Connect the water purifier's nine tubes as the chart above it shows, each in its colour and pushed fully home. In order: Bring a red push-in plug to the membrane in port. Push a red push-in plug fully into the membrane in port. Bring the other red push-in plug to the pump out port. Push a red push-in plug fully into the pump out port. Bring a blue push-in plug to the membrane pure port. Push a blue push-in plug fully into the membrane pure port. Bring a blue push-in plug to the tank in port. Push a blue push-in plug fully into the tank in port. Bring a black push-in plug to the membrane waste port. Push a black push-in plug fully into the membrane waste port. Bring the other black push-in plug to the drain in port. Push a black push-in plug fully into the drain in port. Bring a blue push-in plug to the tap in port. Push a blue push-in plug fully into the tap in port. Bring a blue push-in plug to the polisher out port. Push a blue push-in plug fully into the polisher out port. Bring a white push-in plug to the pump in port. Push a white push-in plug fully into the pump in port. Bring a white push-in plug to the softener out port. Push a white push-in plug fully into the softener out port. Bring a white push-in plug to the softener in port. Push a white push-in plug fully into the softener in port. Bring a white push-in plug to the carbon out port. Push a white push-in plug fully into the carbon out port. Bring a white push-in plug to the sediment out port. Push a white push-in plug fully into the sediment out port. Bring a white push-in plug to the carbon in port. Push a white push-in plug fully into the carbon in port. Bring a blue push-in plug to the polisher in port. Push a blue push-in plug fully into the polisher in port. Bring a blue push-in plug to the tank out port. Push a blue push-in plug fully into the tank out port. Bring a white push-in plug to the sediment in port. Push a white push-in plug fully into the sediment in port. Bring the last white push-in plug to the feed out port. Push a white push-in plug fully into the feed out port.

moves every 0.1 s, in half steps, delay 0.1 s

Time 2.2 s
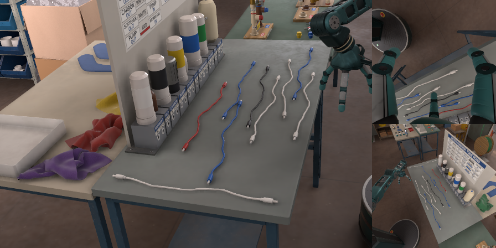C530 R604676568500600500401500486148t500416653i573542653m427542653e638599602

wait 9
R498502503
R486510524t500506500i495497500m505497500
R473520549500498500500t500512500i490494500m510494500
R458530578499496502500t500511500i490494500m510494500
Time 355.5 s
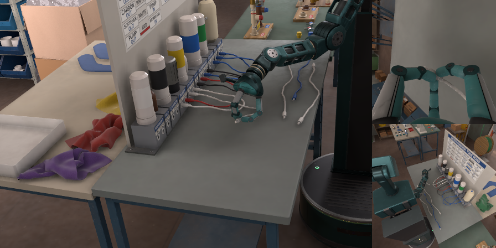C530 R523698581461579452549562561006t500495627i512507636m487507636e612661650

R502500508 B505500500
R503500511 B505500500
R505500512 B506500500
R506500513 B507500500
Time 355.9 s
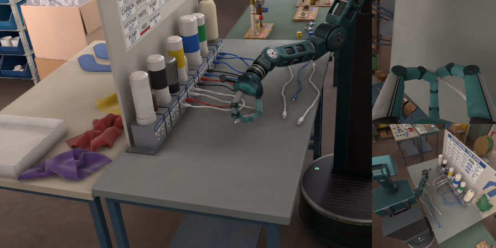C530 R523699581461579452549562561006t500495627i512507636m487507636e613662650

R505500515 B508500500
R505500515 B509500500
R504498516 B510500500
R507500520 B511500500
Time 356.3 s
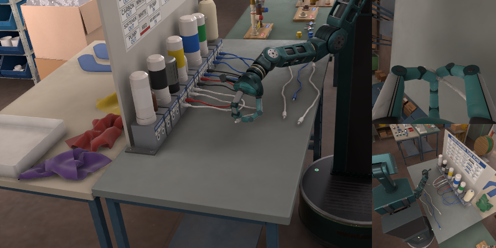C530 R523698581461579452549562561006t500495627i512507636m487507636e613664649

R508500521 B511500500
R508500521 B512500500
R507500523 B512500500
R509500524 B513500500
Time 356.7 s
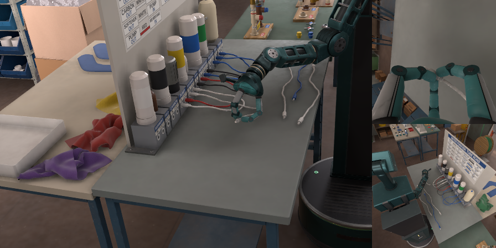C530 R523698581461579452549562561006t500495627i512507636m487507636e614666647

R509500524 B513500500
R510502527 B514500500
R509500528 B515500500
R509500528 B516500500
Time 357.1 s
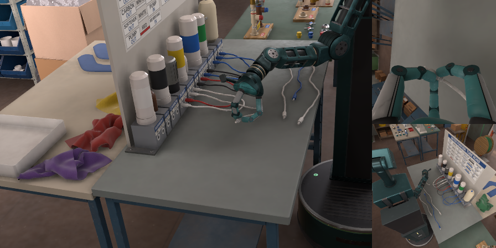C530 R523699581461579452549562561006t500495627i512507636m487507636e615668644

R510500527501500498500 B516500500
R510500529 B516500500
R512500530 B516500500
R511500532 B517500500
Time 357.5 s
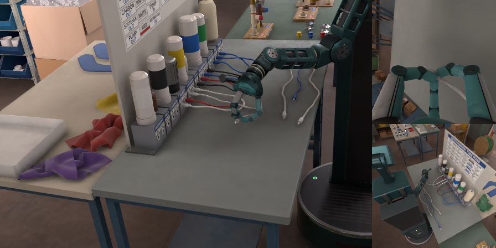C530 R523699580462579452550561562006t500495627i512507636m487507636e616670641

R511500532 B517500500
R511500532 B517500500
R509500531 B517500500
R511500532 B518500500
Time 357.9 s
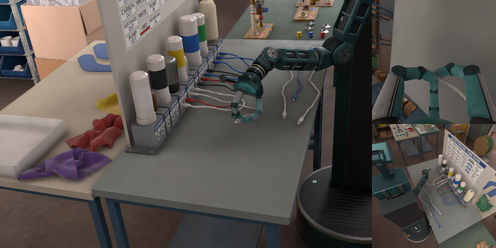C530 R523698581462579452550561562006t500495627i512507636m487507636e617672637

R511500532 B518500500
R511500532 B518500500
R511500532 B518500500
R511500532 B518500500
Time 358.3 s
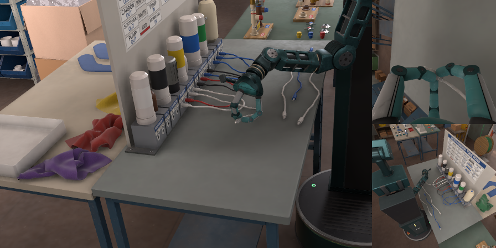C530 R523699580462579452550561562006t500495627i512507636m487507636e618673633

R512502535 B518500500
R511500532 B517500500
R511498532 B517500500
R511500532 B517500500
